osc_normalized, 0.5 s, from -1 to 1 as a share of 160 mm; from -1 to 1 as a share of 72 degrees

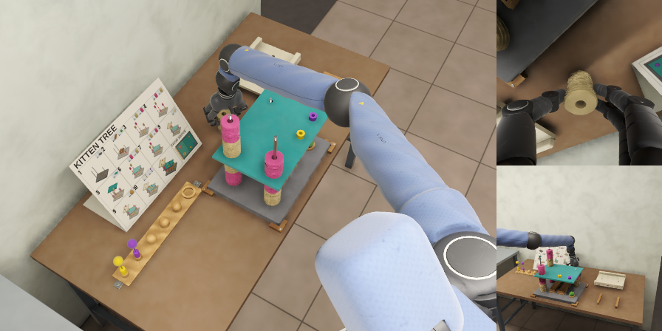R 1045 -436 64, 23 -8 -97, 35 94 1, 44, tips 0 -33 175, 15 33 177, -15 35 178. Base. Camera 52 232 1501, 45 -35 -83, -62 -78 -1

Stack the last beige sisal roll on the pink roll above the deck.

[-0.026, 0.009, 0.302, -0.001, -0.004, 0.014, 0.61, 0.000, 0.000, 0.000, 0.000, 0.000, 0.000, 0.000, 0.000, 0.000, 0.000, 0.000, 0.000]
